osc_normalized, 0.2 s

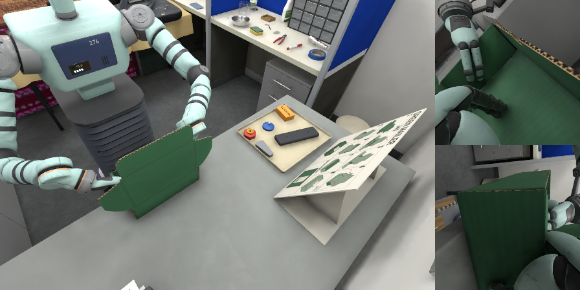R 565 -140 851, 64 5 -77, -1 100 5, 8, tips 15 32 103, 19 52 104, 3 53 104. L 549 16 833, 1 -2 -100, -6 100 -2, 81, tips 13 7 103, 18 -89 104, 3 -90 105. Base. Camera 969 -150 1484, -49 44 -75, 65 76 3

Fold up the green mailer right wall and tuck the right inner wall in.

[0.001, 0.007, -0.050, 0.002, -0.026, -0.005, 1.00, 0.001, 0.004, -0.006, 0.000, 0.000, 0.000, 0.000, 0.000, 0.000, 0.000, 0.000, 0.000, 0.000, 0.000, 0.000, -0.70, 0.000, 0.000, 0.000, 0.000, 0.000, 0.000, 0.000, 0.000, 0.000, 0.000, 0.000, 0.000]
